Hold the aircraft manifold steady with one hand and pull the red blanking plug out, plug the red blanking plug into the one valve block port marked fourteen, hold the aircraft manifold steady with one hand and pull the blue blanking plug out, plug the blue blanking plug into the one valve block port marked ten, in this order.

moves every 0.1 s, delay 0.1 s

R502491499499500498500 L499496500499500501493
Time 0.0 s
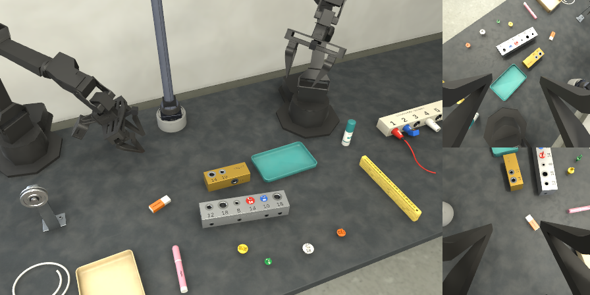C546 R445679432551586505509501400066 L547648454470586459409487539066

R504490497499500497500 L498499497498502500500
R508490493498500496500 L495504494498504500487
R515492488 L489514486498509499500
R523496482499500495500 L483525478499515498493
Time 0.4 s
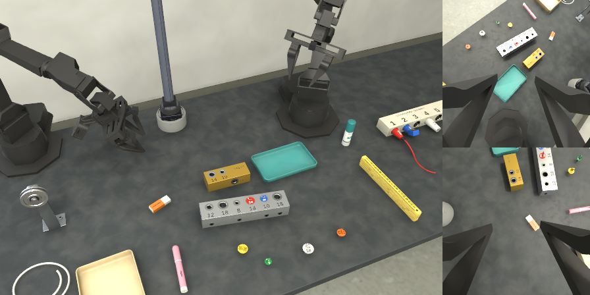C546 R446679432552585505510500400066 L546649453469586459410488542051

R530502476 L478534470499520496500
R537506471500500495500 L475540465499523496492
R541509468 L473542461498524495500
R544511466501499496500 L472540458497525496493
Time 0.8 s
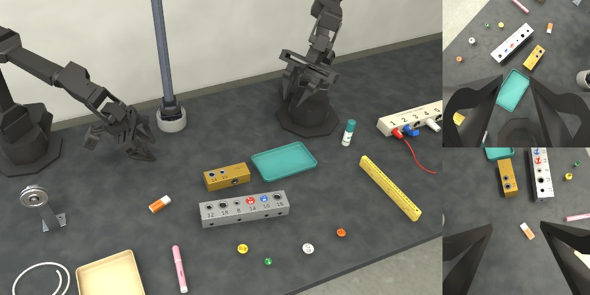C546 R456683425553584507511501401066 L540661442465587466422493562037

R545512466501499496500 L471540456496525496500
R546512465501499496500 L470540456497525496492
R546511465501499495500 L470539455496525496500
R546511466 L469539455497525496493
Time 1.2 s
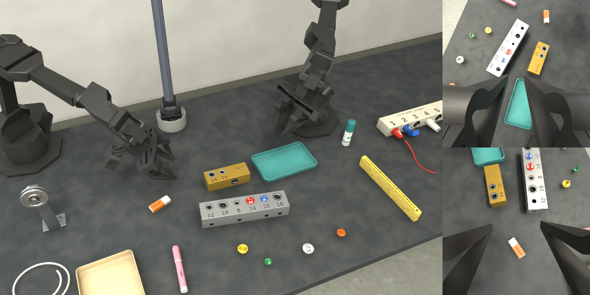C546 R469690415554583509512503401066 L532676429462589475442498581022

R545511467500498495500 L470539456496525496500
R543511469500498496500 L471537458497525495500
R538510476500498496500 L472534463497523496500
R533509485 L474531467497519497500
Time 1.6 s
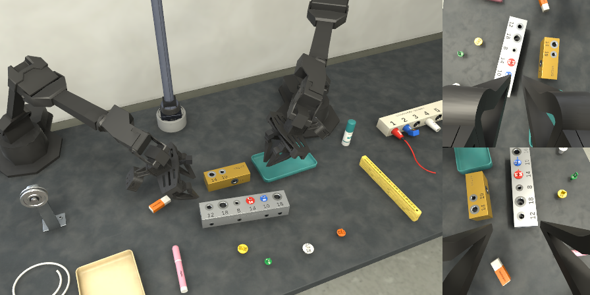C546 R482698407555582512514505401066 L524691417463591485466502594015

R526507493 L477529476497513499500
R521503498 L481528485498507500500
R517499501 L485522492499503500500
R514495502 L488514496
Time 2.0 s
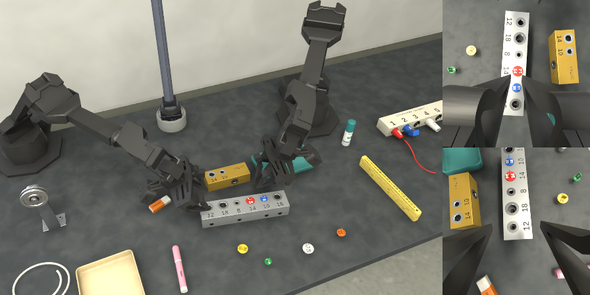C546 R488704405556582512514505401066 L519702412463592489476502597015

L491507498
hold
hold
hold
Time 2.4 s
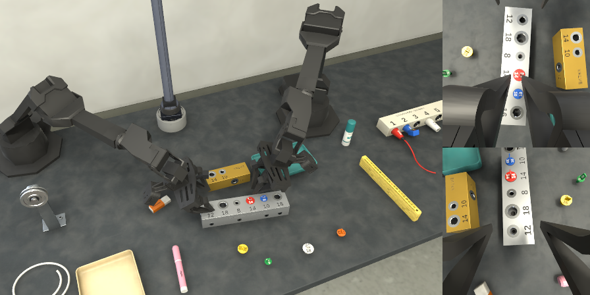C546 R489705405556582513515505401066 L518704411463592489476502597015

R505488499 L496497500
R504495498 L495499500
R504503496500501498500 L494503501
R505511497500500498500 L493508502500501501500
R508516499 L492513504
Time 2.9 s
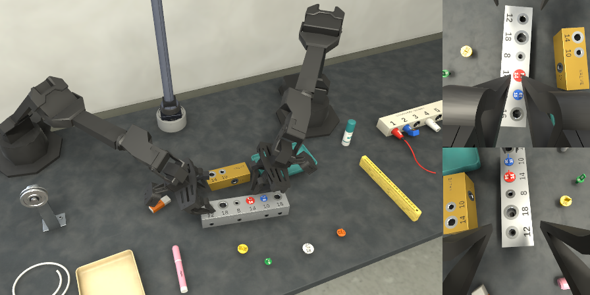C546 R490708405556582513514506401066 L517706411463592489476502597015

R511515499499500497500 L493515504
R513512500 L493514503
R513505501 L494512502
R512499502498499496460 L495510501
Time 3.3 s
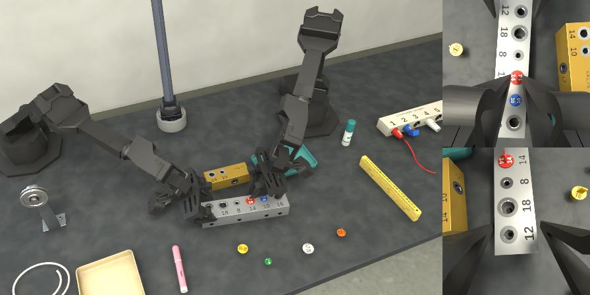C546 R491717404555582513514506401066 L516712412463592490476501597015

R510493502498499496460 L496507500
R508489500498499496460 L496505500
R508488500499499497490
R508488500499499497490
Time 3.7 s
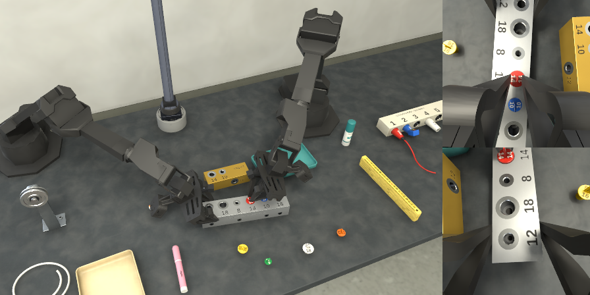C546 R492718405556582513514506401056 L516715412463592490476501597015

R507488500499500497490
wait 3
L496497500499501500485
hold
hold
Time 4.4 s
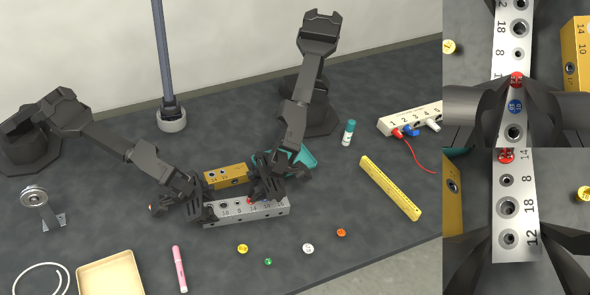C546 R492718405556582513515506401056 L516715412463592490476501597011

L496496500499501501500
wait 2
R503495501499500498500 L496490498498501501500
R499507502500500501500 L494480496496500502500
R495516502501499504500 L493473494495500503500
R492523503501499506500 L492469493494499504500
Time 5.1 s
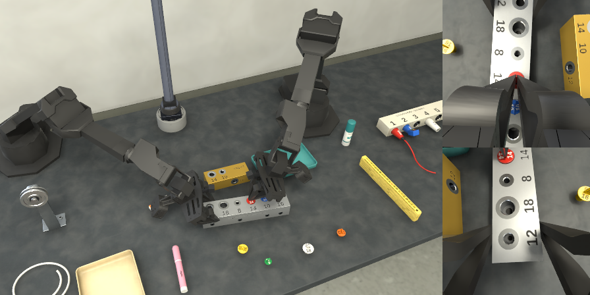C546 R492718405556582513515506401056 L516715413464593490476501597001

R491526503501499507500 L491466491493500505500
R491527503 L490462490492499505500
L489459489491499506500
L488457488490499506500
L490452489491500506500
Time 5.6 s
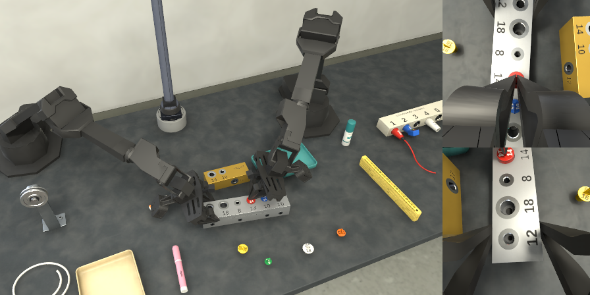C546 R492718405556582513515505401056 L516714412463592489476502597001

L493447492494500503500
L496454497497501501500
L499467500
L498475499497501500500
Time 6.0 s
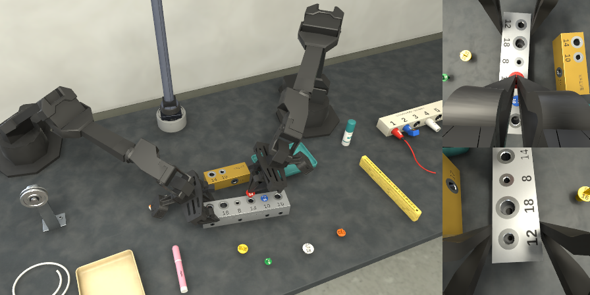C546 R492718405555582513515505401056 L516704412462592488476503597001

hold
hold
L492484500496499502500
L488485505496498502500
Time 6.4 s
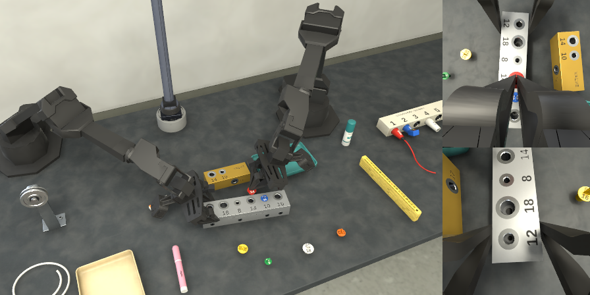C546 R492718405555582513515505401056 L516703412463592489476502597001

L479486514496496503500
L470488523497494503500
L460488532497492503500
L453488539497491503500
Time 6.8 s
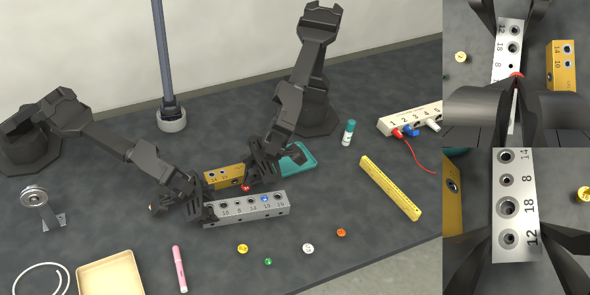C546 R492718405555582513515505401056 L509703417463592486468502595001

L449488543497490503500
L449489543498490503500
L455496539498491502500
L463504532499493501500
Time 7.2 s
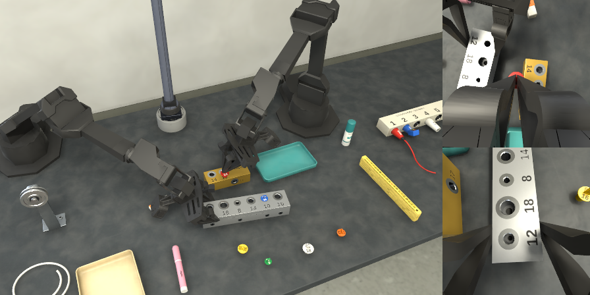C546 R492718405555582513515505401056 L494704431464592482457501590001

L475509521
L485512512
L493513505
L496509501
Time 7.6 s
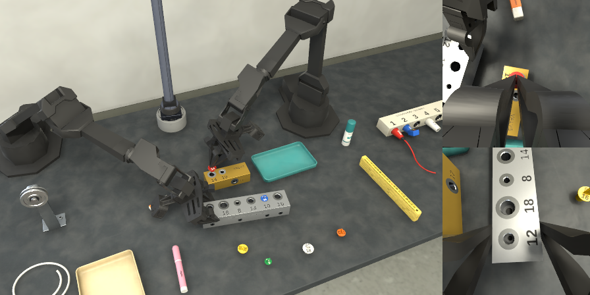C546 R492718405555582513515505401056 L488708436465592480454501589001

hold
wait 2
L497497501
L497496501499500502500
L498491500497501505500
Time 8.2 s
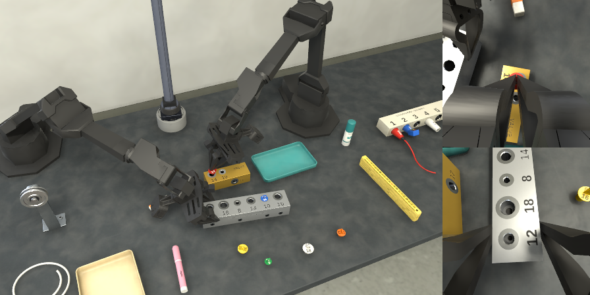C546 R492718405555582513515505401056 L488710436465592480453502589001

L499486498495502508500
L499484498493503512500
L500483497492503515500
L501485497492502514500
